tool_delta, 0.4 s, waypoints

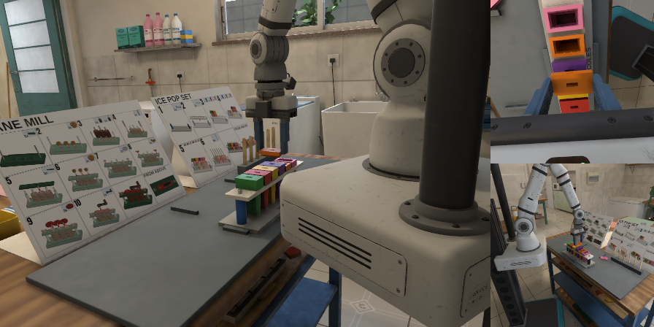R 53 198 852, -1 100 -1, 85 0 -53, 53. Base. Camera 1171, -1 26 96, 100 5 0

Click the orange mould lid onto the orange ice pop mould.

R540497509500501498491
